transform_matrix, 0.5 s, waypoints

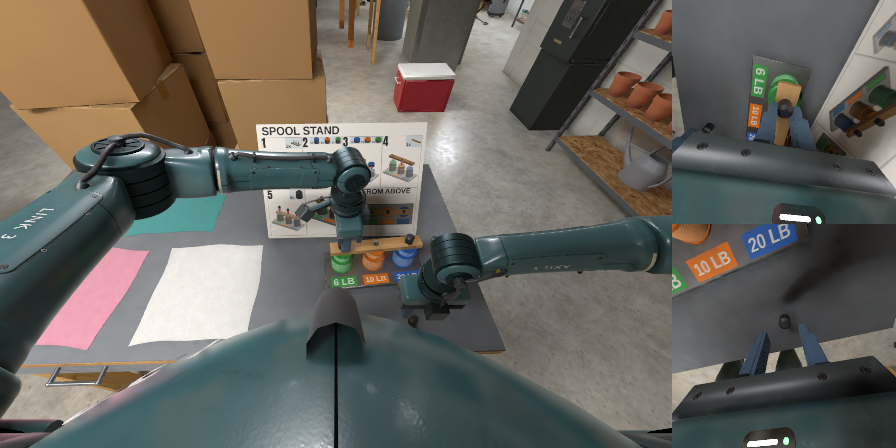R 304 -171 863, 1 0 -100, 0 -100 0, 42. L 449 -20 907, 0 1 -100, 99 10 0, 19. Base. Head 0 50. Camera 104 0 1389, 64 0 -77, 0 -100 0
right matrix: 1.000 0.000 0.006 0.304 0.000 -1.000 0.001 -0.171 0.006 -0.002 -1.000 0.863; gripper: 0.042
left matrix: -0.102 0.995 0.003 0.449 0.995 0.102 0.006 -0.020 0.005 0.004 -1.000 0.907; gripper: 0.019
base: 0.000 0.000 0.000
head: 0.000 0.879

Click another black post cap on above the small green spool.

right matrix: 1.000 0.000 0.006 0.305 0.000 -1.000 0.002 -0.174 0.006 -0.002 -1.000 0.833; gripper: 0.039
left matrix: -0.103 0.995 0.000 0.449 0.995 0.103 0.004 -0.019 0.004 0.000 -1.000 0.908; gripper: 0.000
head: 0.000 0.876
